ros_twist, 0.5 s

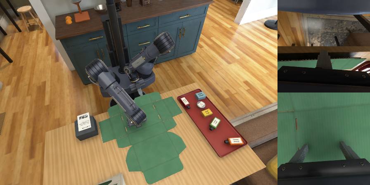R 471 -58 17, -35 -1 -94, -2 100 0, 90. L 280 52 24, 49 16 -86, -6 99 15, 0. Base. Camera 916 -137 901, -60 16 -78, 33 94 -6

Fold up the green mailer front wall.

right_twist: {linear: {x: 0.000, y: 0.000, z: 0.000}, angular: {x: 0.00, y: 0.00, z: 0.00}}
right_gripper: {position: 0.090}
left_twist: {linear: {x: 0.106, y: 0.005, z: 0.080}, angular: {x: -0.26, y: -0.14, z: -0.07}}
left_gripper: {position: 0.001}
cmd_vel: {linear: {x: 0.000, y: 0.000}, angular: {z: 0.000}}
